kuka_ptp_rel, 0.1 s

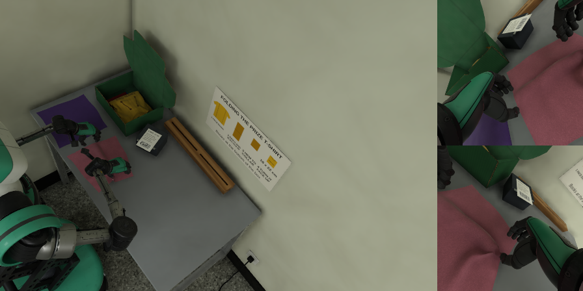R joints 64 25 -93 103 21 -75 84, 452 18 39, 2 0 -100, 100 8 2, 44, tips 15 17 124, 21 75 125, 4 75 125, -13 76 122, -27 78 109. L joints -4 22 -6 120 15 -72 10, 437 224 45, 1 1 -100, -99 11 -1, 41, tips 15 -19 124, 21 -75 125, 4 -75 125, -13 -76 122, -27 -78 109. Torso joints 313. Base. Camera 78 -694 1534, 48 30 -82, 74 -64 19

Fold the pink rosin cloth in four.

R: GRIP(42.9)
L: PTP_REL {A1 -0.09, A2 -0.02, A3 -0.03, A4 0.10, A5 -0.07, A6 -0.01, A7 0.04}
L: GRIP(41.1)
